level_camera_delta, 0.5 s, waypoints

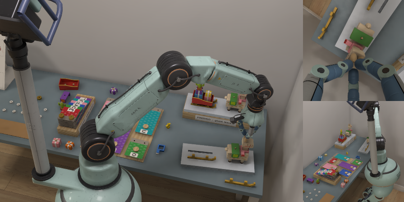R 386 1150 990, -1 100 -1, 15 1 99, 5, tips 0 -10 147, 10 5 147, -10 6 147. Base. Camera 1354, 0 70 72, 100 1 0

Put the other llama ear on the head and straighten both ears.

R500505500500500500504t500523487i472484479m528484480 B500500500
